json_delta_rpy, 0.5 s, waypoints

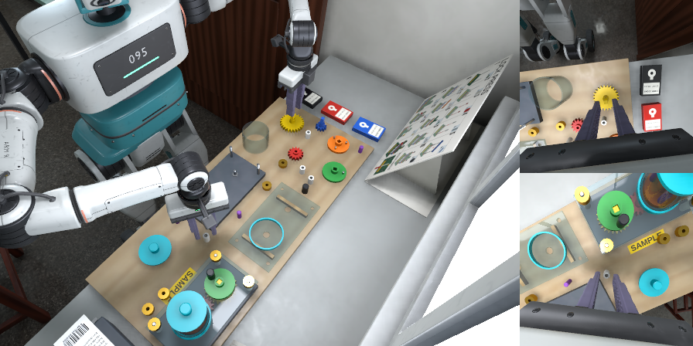R 444 -116 61, 0 -1 -100, -50 -87 0, 30. L 349 341 84, 0 0 -100, -11 99 0, 28. Base. Camera 820 -324 909, -38 42 -82, 73 68 0

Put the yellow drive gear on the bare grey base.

{"right": {"position": {"x": 0.1, "y": -0.1, "z": 0.0}}, "left": {"position": {"x": -0.6, "y": -2.7, "z": -29.0}, "rotation": {"roll": 0.1, "pitch": 0.0, "yaw": 0.0}}}
